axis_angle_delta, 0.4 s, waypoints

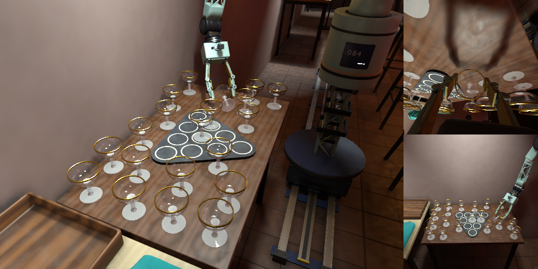R 487 -547 58, 52 40 -76, -61 79 0, 87. Base. Camera 1615 -165 647, -75 -33 -57, -40 92 0

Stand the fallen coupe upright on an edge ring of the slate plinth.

position: -0.1 -0.2 4.0; rotation: -0.60 0.80 0.01 15.6; gripper: 7.7
base: 0.0 0.0 0.0
